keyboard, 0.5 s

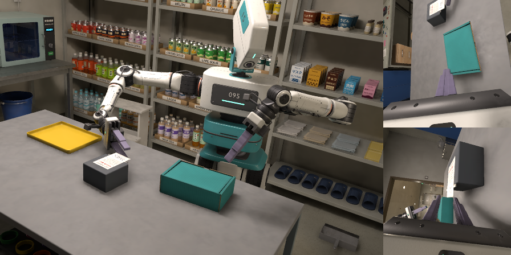R -191 636 1269, 53 17 -83, -9 98 15, 40. L 176 536 1098, -54 82 -19, 38 44 82, 0. Base. Camera 718, 4 37 93, 100 -9 0

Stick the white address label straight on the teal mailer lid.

R> a7 f1 s10 x40
